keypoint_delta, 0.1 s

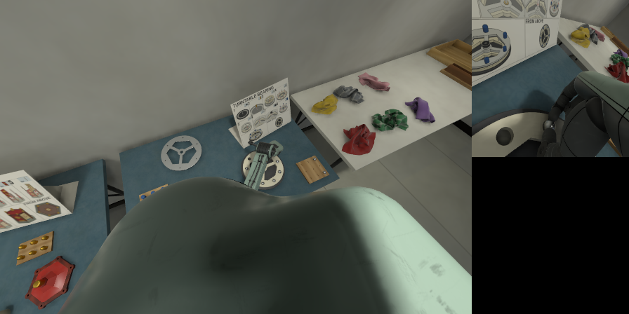R 213 874 475, 1 100 0, 72 -1 69, 6, tips 22 37 129, 24 70 131, 8 54 76, -14 51 68. Base. Camera 1678, 0 89 46, 100 0 0

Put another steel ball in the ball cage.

R500495500497500496503500502t501499500i500501500m500500500r500500500 B500500500
